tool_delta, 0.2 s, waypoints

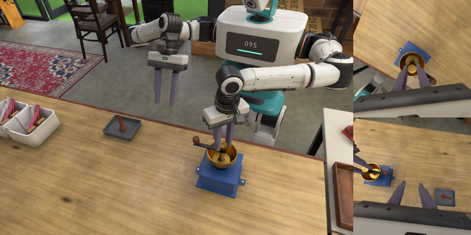R -81 535 651, -16 91 -39, -92 0 39, 46. L 110 622 512, 0 100 0, -94 0 -35, 30. Base. Camera 1695, -5 69 72, 100 7 0

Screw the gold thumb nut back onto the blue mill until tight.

R500500500500500500500 L500500500500500554470 B500500500
